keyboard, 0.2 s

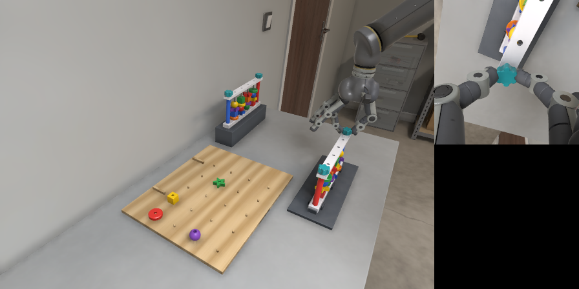R 434 430 818, 0 100 0, -97 0 24, 20, tips 0 -23 175, 30 109 169, 0 21 178, -30 108 169. Base. Camera 595, 0 52 85, 100 -1 0

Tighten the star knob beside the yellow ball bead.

> d1 e24 x15 index 0 -6 4 ring 0 -5 3
